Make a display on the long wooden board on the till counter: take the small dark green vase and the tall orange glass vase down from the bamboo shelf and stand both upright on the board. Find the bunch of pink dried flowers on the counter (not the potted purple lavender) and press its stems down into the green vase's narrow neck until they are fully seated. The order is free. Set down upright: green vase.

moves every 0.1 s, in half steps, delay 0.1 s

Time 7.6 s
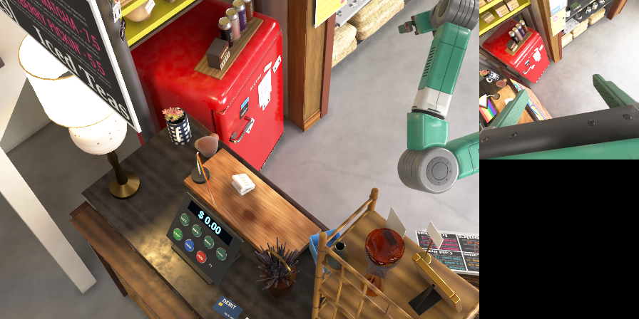C556 R596778535492575565597490524110e582781427

hold
B500499502
B500497506
B500495512
B500492519
B500488526
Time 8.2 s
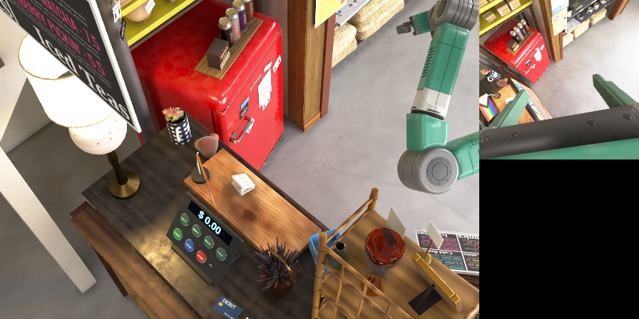C556 R594778534490575565596490526110e581781425

B500485533
B499482539
B498479544
B497476549
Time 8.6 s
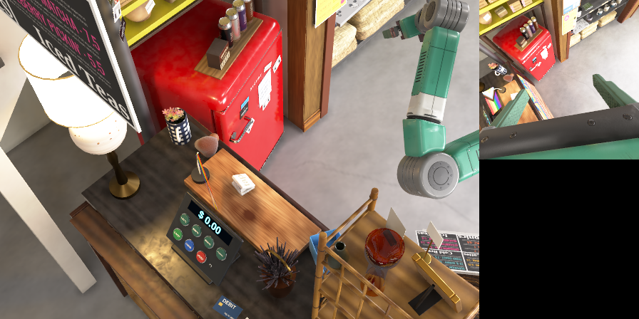C556 R584778532485575564593490534110e581781423

B496472555
B495469560
B493465565
B490463569
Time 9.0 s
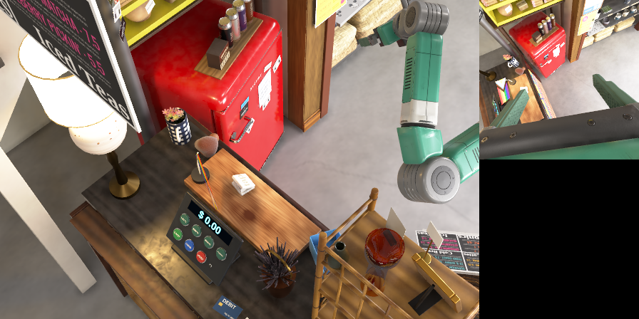C556 R567778528475575561587490548110e581781419

B487460573
B484457576
B480455579
B476455582
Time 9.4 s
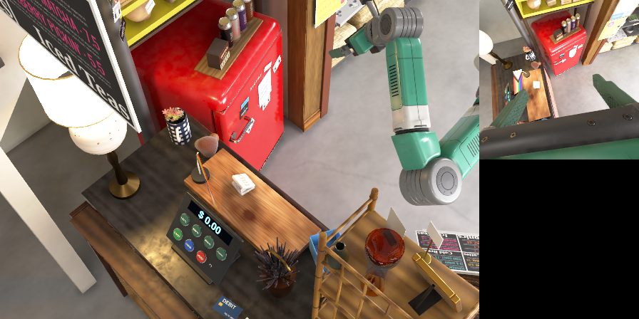C556 R542778520461575553573490568110e582781419

B473454584
B470454586
B466455588
B462457588
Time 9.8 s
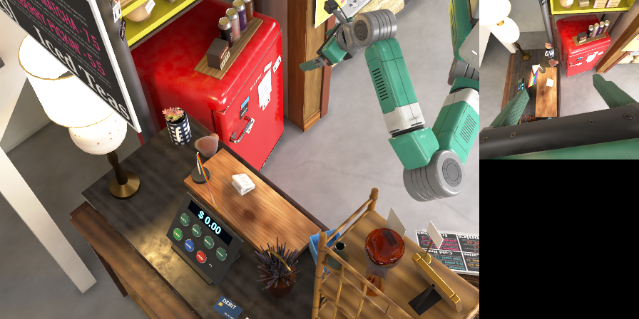C556 R524778514451575544557490582110e585781423

B459460587
B457462588
B456466587
B455470585
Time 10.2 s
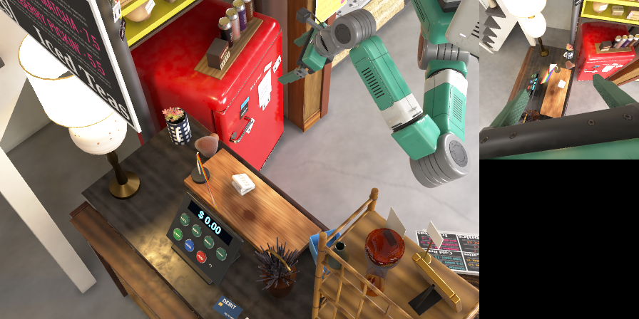C556 R508778505441575530534489594110e590781433

B454473584
B455477581
B456481579
B458485575
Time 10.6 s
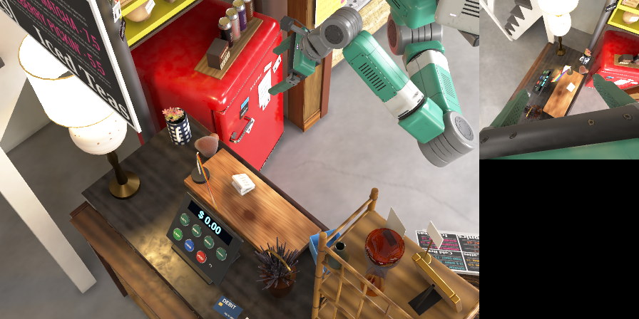C556 R499778498436575514510489599110e596781448

B460489573
B463491569
B466493564
B469496560
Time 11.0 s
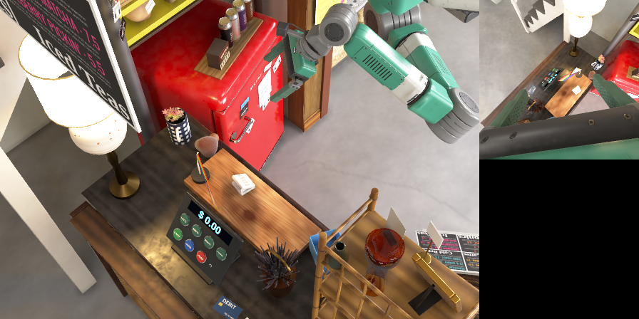C556 R497778491434575499486490598110e604781468

B473499554
B476499548
B479500543
B483501537
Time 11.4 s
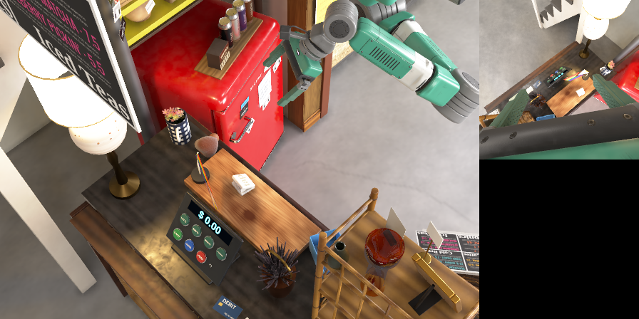C556 R499778488435575489472490596110e608781478

B486501531
B489501525
B492501519
B495500512
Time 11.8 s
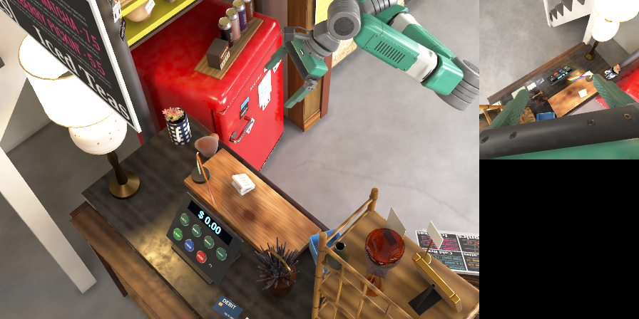C556 R502778486436575483463490592110e611781486

B497500506
hold
hold
hold
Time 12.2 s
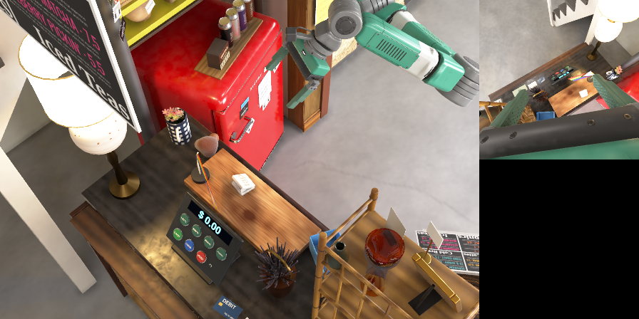C556 R503778486437575482461490592110e612781488

R505500493500498500500
R513500482498494500500
R526502464498486500500
R537502447496478501500
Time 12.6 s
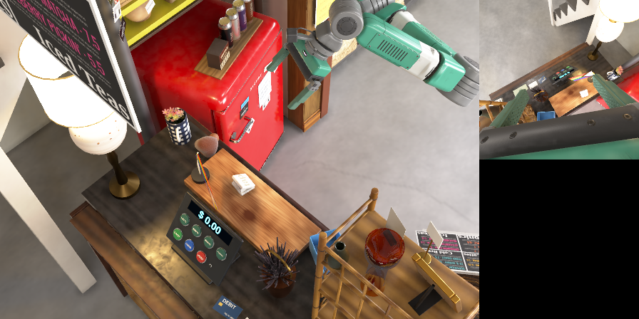C556 R504778484437575480460490591110e613781489

R552504427494470501500
R563504413492466501500
R570504404492462501500e545504536
R573502400492460501500
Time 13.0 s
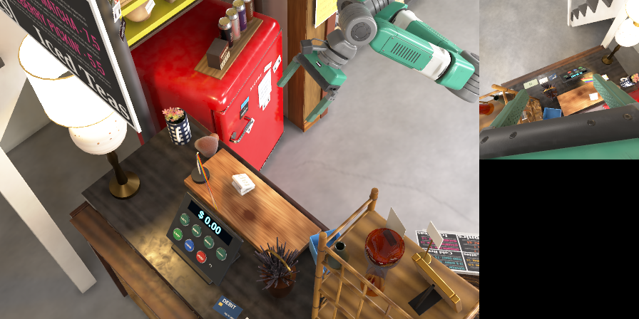C556 R513778472441574467445493583110e619783493

R573502400492460501500
R573502400492460501500
R572502402490460500500
R575502400490460500500
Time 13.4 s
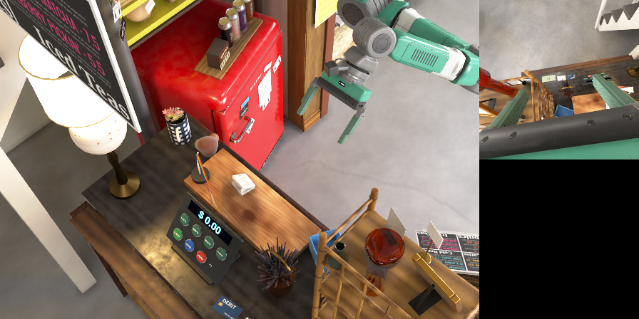C556 R529779451453571448423496564110e627785500

R575502400490460500500
R574502402492460501500
R574502402492460501500e507490507
R574504402492460501500
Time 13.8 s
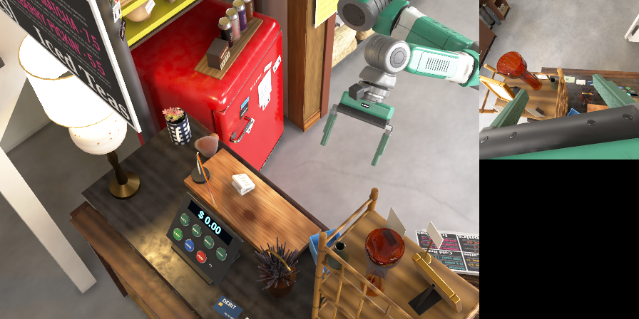C556 R541780434466568435411499545110e629785502

R566512405490460500500
R551522409490462500500
R531530420492466501500
R516532436494472501500
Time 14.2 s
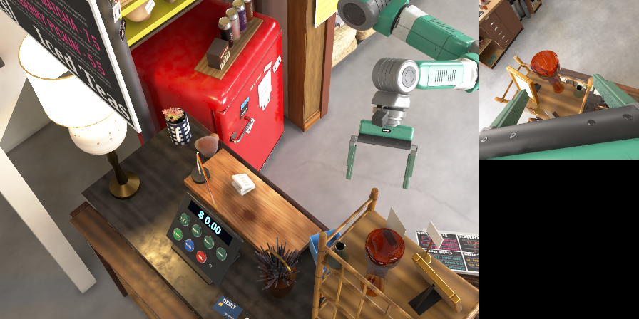C556 R554782416484564425402500520110e628785502

R505528456494480499500
R500518472496486499500
R498510486
hold
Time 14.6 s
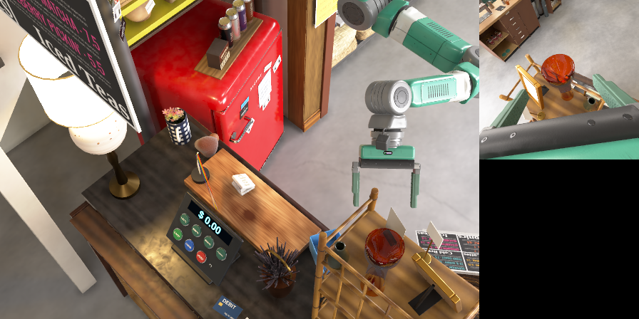C556 R557787407496562422400500506110e624786498

hold
hold
R499506492
R499516482
R498532463
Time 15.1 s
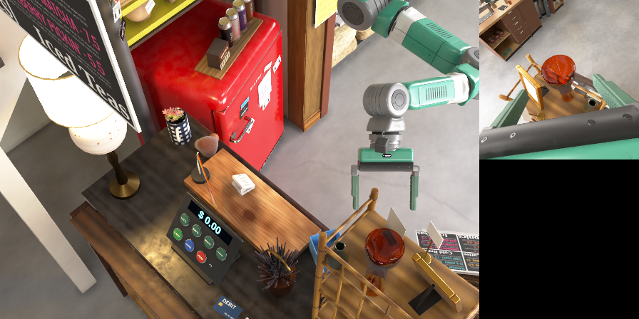C556 R557788406496562421400500505110e624786497

R498546447
R498554435
R498552435
R499546445
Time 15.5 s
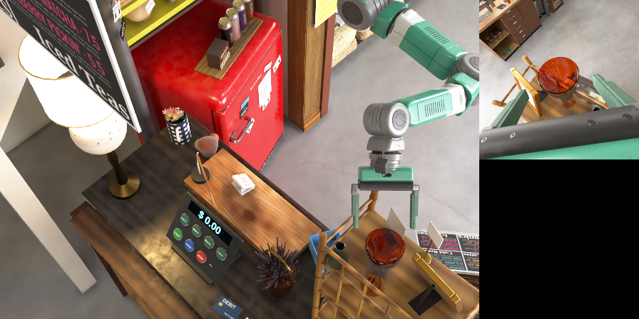C556 R557796397496562422400500505110e621790495

R497536457
R499526467
R498518475
R500512486
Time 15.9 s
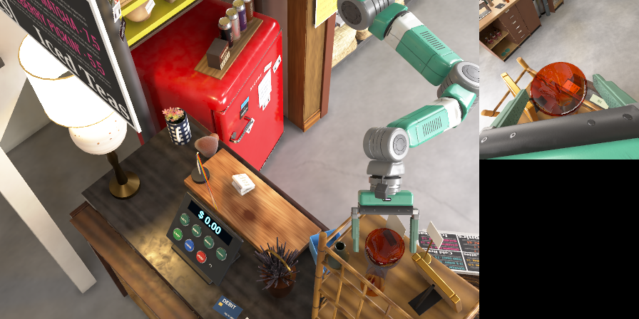C556 R556804387496562421400500505110e616793492

hold
hold
R500500500500500500460
R500500500500500500460
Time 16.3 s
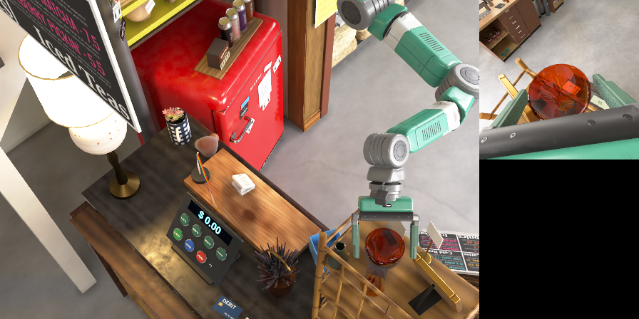C556 R556805385496562421400500505110e616794491

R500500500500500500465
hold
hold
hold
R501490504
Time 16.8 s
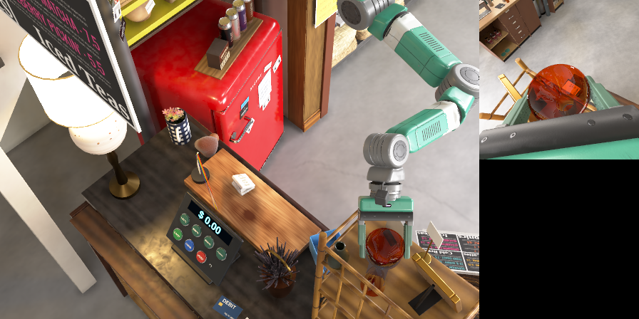C556 R556805385496562421400500505083e616794491

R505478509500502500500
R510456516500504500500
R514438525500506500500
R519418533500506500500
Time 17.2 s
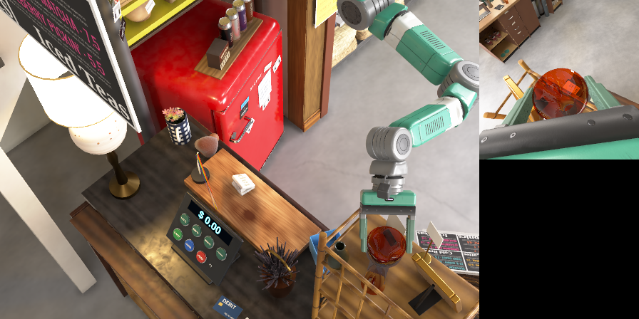C556 R558798388495562421400500507084e618790493

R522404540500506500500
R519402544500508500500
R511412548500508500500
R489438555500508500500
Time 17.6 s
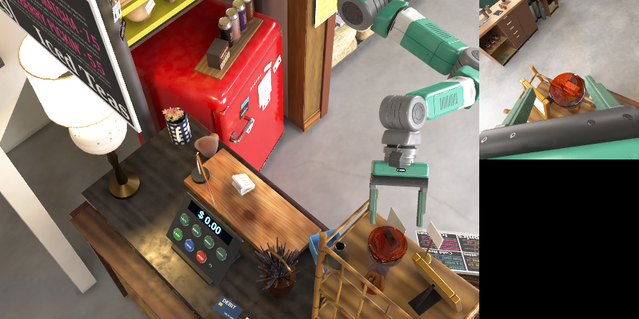C556 R561780397491561422401500512067e623782496

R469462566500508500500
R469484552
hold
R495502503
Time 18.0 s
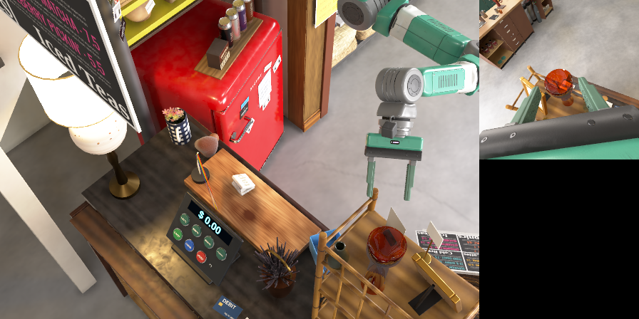C556 R556775406488561422401501515064e624780498

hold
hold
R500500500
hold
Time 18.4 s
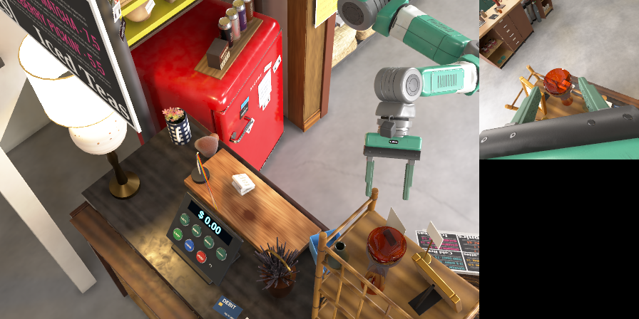C556 R556775406488561422401500515064e624780498

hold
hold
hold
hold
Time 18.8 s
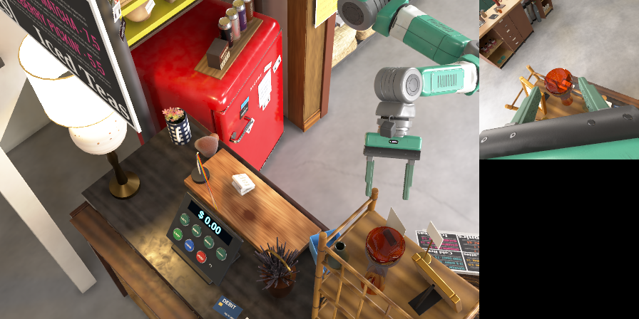C556 R556775406488561422401500515064e624780498

hold
R501508496500498500540
R499518492500498500540
R501538482500496500533
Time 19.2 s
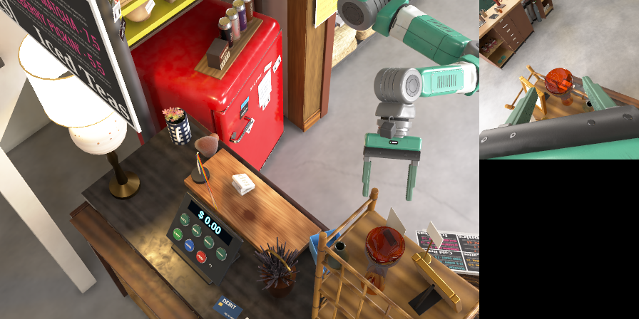C556 R556776406489562422401500515088e624780498

R500556474500492500500
R501576466500490500500
R500584462500488500500
R500578462500490500500
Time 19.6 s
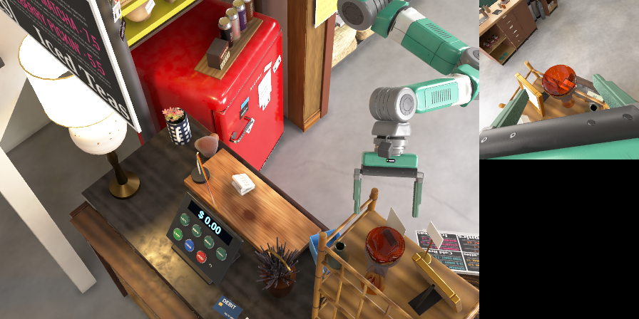C556 R557787400493562422400500510110e623785496

R500564464500492500500
R501546466
R499536467
R499530469
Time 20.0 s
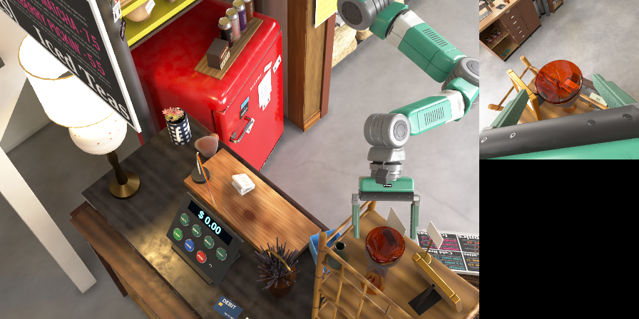C556 R557800392496562421400500505110e619792494

R499528469
R498522473
R497516479
R500510488
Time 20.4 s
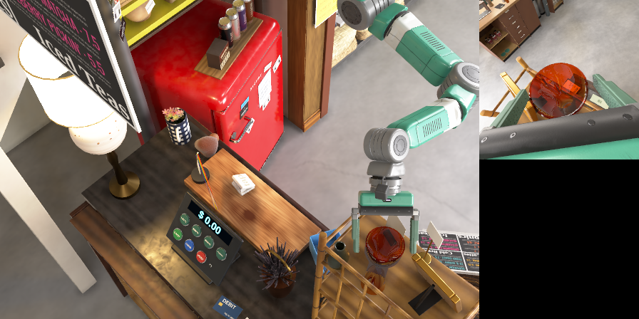C556 R556804388496562421400500505110e617793492

hold
hold
R500498500500498500460
R500498500500498500460
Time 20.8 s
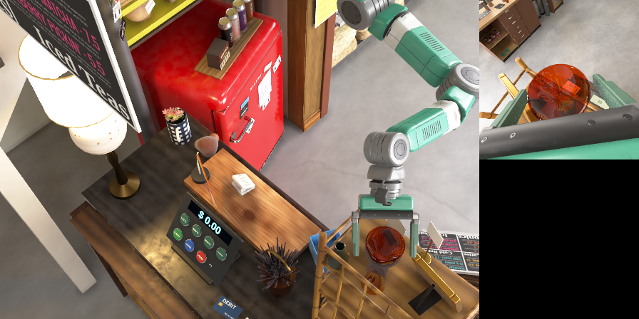C556 R556805387496562421400500505104e616794492

R500500500500500500461
R500500500
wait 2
R502490502
R503478507500502500500
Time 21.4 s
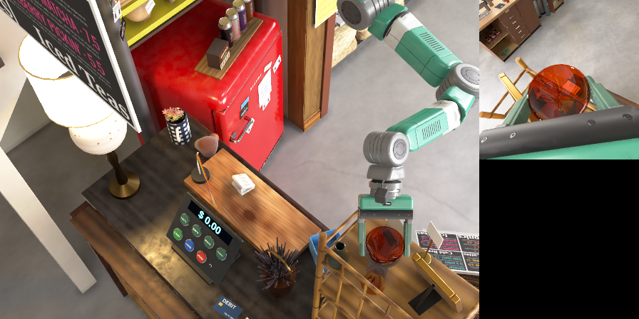C556 R556804387496562421400500505083e616794492

R506452515
R509430522500504500500
R514404529498506500500
R515392535498508500500
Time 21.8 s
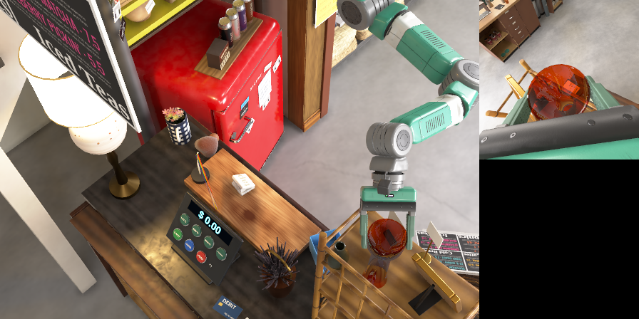C556 R557797389495562422400500506083e618790493

R508398542500508500500
R494416548500508500500
R472444562500508500500
R454470576500508500500
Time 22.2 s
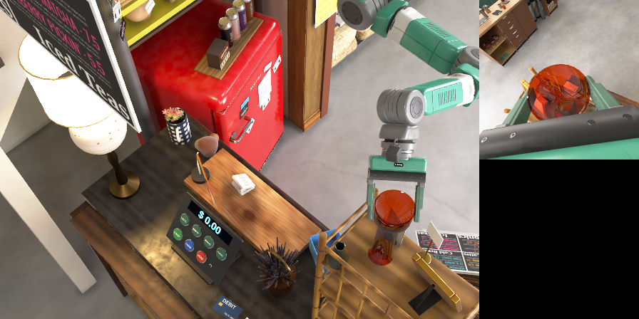C556 R559778397491562422401500511083e621781495

R435488591500510502500
R428498598500510500500e505490505
R423502601500508500500
R423504601500508500500
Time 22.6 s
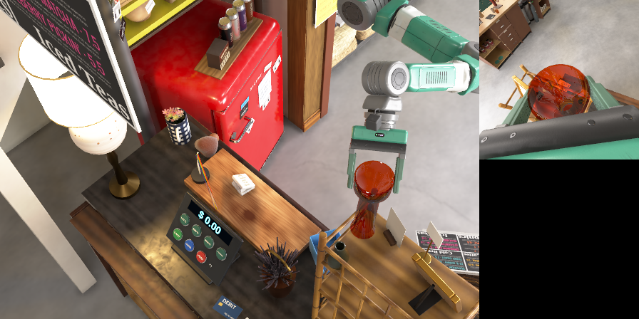C556 R546775415486562423402500518083e622778496

R421508601500510500500
R421514603500510500500
R421526599500510500500
R424542593500510500500
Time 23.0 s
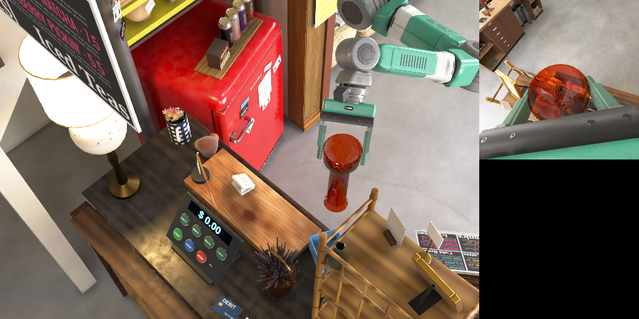C556 R533776432482562423403500523083e620776494

R428562584500512500500
R431578576500512500500
R441592564502510500500
R449602551502510500500
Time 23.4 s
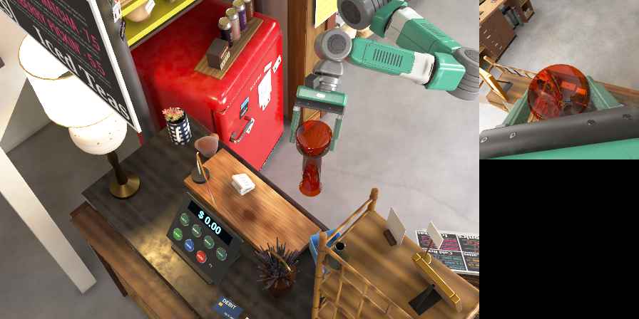C556 R519787448477561424405500530083e614779490

R458610538502510500500
R463614531500510500500
R465618529500510500500
R467618529500508500500
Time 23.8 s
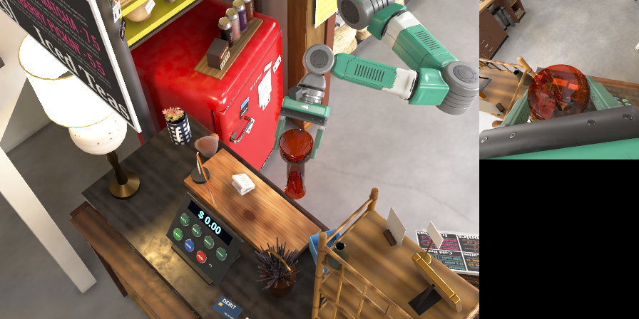C556 R510808456472561426407500536083e610789488

R471618530502508498500
R474618534502508498500
R483616542502510500500
R488614549500510500500
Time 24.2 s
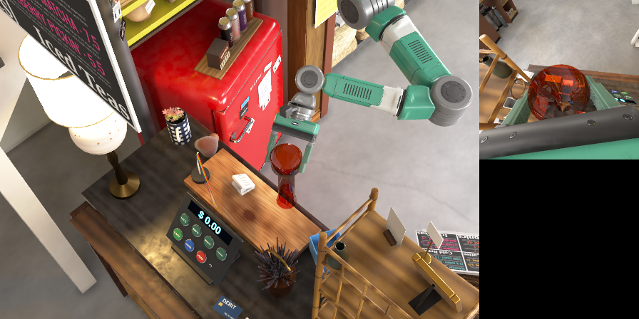C556 R504831462468561428409500541083e607801487

R496614548500510500500
R500616540500508498500
R502622529502508498500
R499622516502508498500
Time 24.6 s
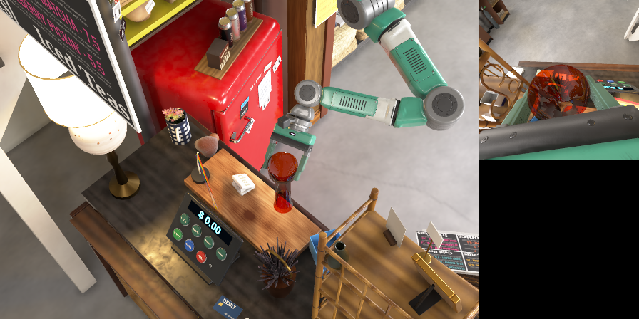C556 R502854470463561430411500546083e608813491

R501624508502510500500
R499624504500510500500
R500624502500510498500
R500622500500508498500
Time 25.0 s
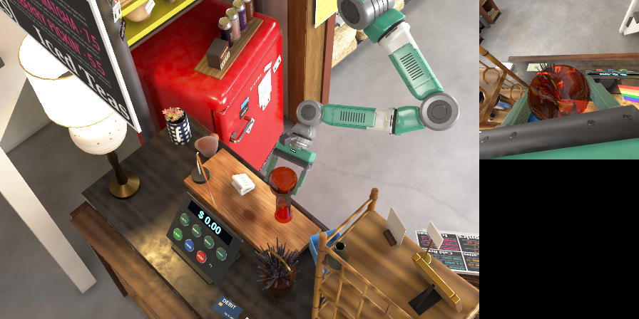C556 R502881473458561433415500552083e608824497

R502612500500506498500
R502600500500504500500
R500584498500504500500
R500572498
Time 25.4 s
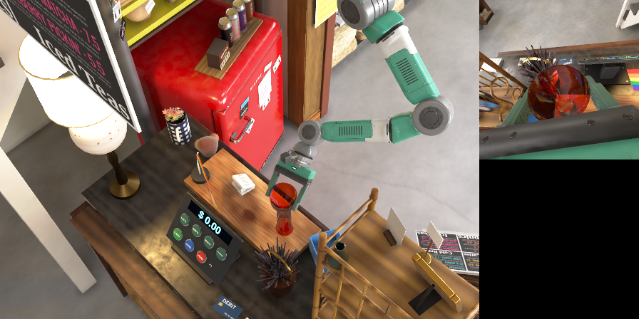C556 R502902473456561434417500556083e606832501

R500552498
R502536502
R502516500
hold
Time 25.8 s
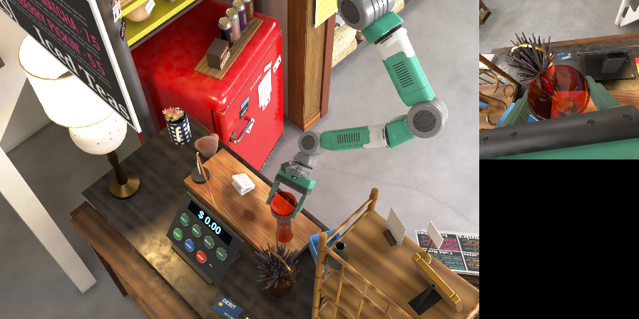C556 R502911473455561435418500557083e604835503

hold
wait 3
R498498498
hold
hold
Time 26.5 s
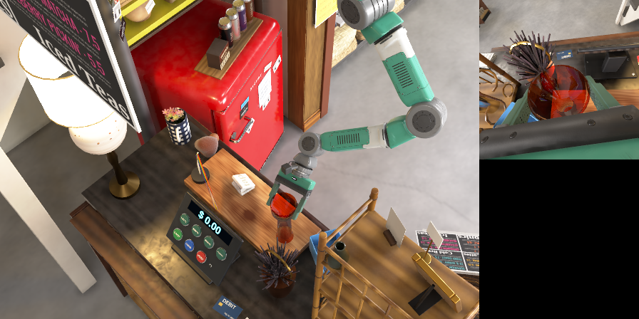C556 R502912473455561435418500557083e604836503

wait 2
R500500500
R500504500
R500508500
R500510500
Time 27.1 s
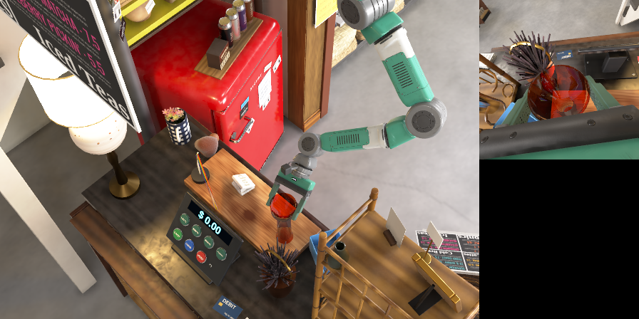C556 R502913473455561435418500557083e604836503

R502510500
R502510500
R500498500
hold
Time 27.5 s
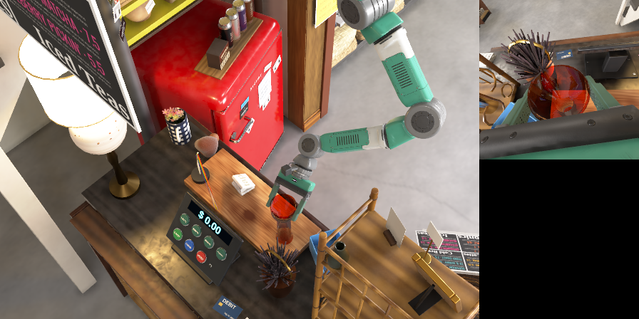C556 R502914473455561435418500557083e604837503

hold
hold
hold
hold
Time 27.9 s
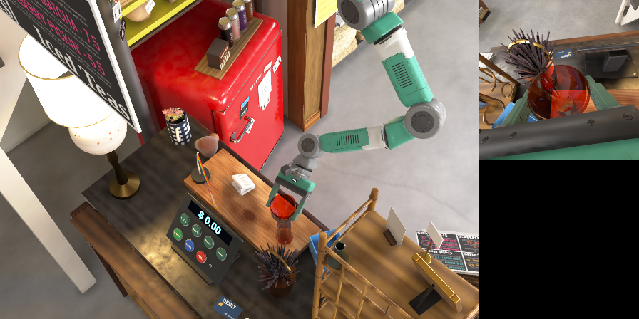C556 R502914473455561435418500557083e603837503

R500500500500500500527
hold
hold
hold
R504498503
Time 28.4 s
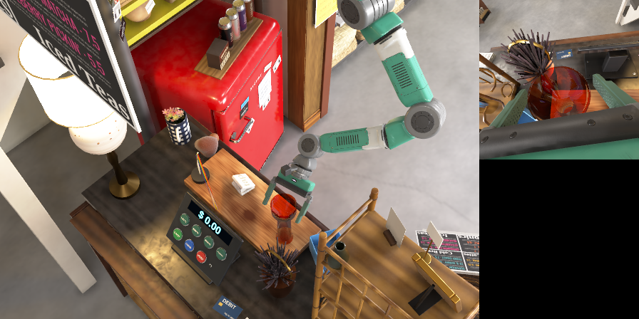C556 R501914473455561435418500557110e603837503

R507492509
R513482518
R523470532
R532460544
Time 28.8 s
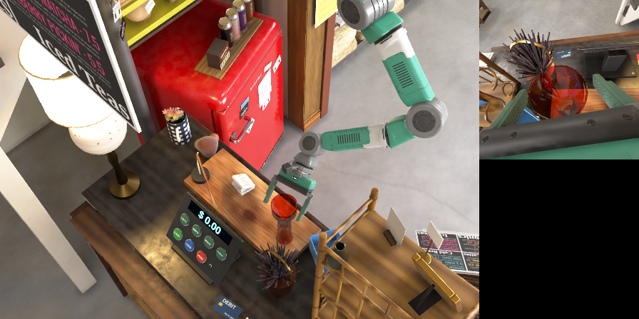C556 R503912474455561435418500557110e605836503

R535454548
R531456545
R523468534
R513480520
